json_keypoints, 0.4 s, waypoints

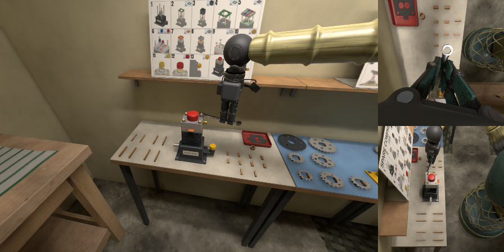R 614 -138 217, 1 -2 -100, -91 42 -2, 12. Camera 140 0 508, 82 2 -57, 2 -100 0
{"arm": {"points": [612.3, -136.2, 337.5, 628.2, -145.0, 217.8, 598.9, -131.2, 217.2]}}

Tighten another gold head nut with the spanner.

{"arm": {"points": [603.2, -131.1, 337.5, 612.1, -136.7, 217.5, 594.5, -127.1, 217.5]}}
